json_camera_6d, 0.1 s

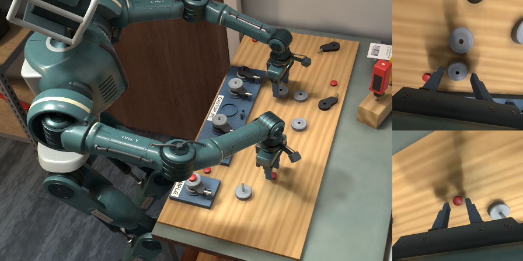R 231 121 1647, 13 65 75, -51 69 -51, 37. L 290 -149 1866, 12 64 76, -51 70 -50, 63. Base. Camera 1390, -12 -65 -75
{"right": {"position": [0.231, 0.121, 1.647], "rotation": [0.853, 0.313, -0.418, -0.506, 0.693, -0.514], "gripper": 0.037}, "left": {"position": [0.290, -0.149, 1.866], "rotation": [0.853, 0.325, -0.409, -0.508, 0.700, -0.503], "gripper": 0.063}, "base": [0.000, 0.000, 0.000]}

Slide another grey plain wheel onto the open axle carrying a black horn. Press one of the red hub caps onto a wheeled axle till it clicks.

{"right": {"position": [0.232, 0.129, 1.655], "rotation": [0.853, 0.311, -0.419, -0.506, 0.693, -0.514], "gripper": 0.037}, "left": {"position": [0.292, -0.140, 1.876], "rotation": [0.852, 0.324, -0.410, -0.508, 0.700, -0.502], "gripper": 0.063}, "base": [0.000, 0.000, 0.000]}
